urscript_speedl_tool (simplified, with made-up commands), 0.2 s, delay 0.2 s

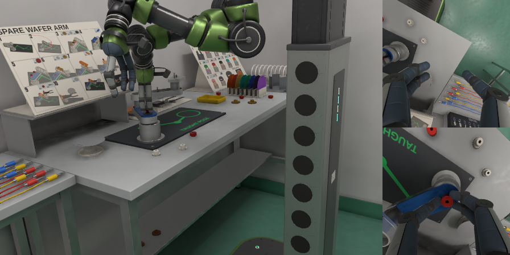R -163 290 1166, -1 100 -2, 3 -2 -100, 15, tips 0 -17 145, 12 15 146, -12 16 146. L -196 173 931, 0 100 0, -24 0 -97, 62, tips 0 40 146, 12 -39 146, -12 -39 147. Base. Camera 403, -2 30 95, 100 6 0

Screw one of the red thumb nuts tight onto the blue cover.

right: speedl(in_tool([0.001, -0.002, 0.000, 0.02, 0.02, 0.05]), a=5)
right: rq_move(254)
right: set_thumb([0.000, 0.000, 0.000])
right: set_index([0.000, 0.007, -0.003])
right: set_middle([0.000, 0.000, 0.000])
left: speedl(in_tool([0.000, 0.000, 0.000, 0.00, 0.00, 0.00]), a=5)
left: rq_move(128)
left: set_thumb([0.000, 0.000, 0.000])
left: set_index([0.000, 0.000, 0.000])
left: set_middle([0.000, 0.000, 0.000])
set_base([0.000, 0.000, 0.00])
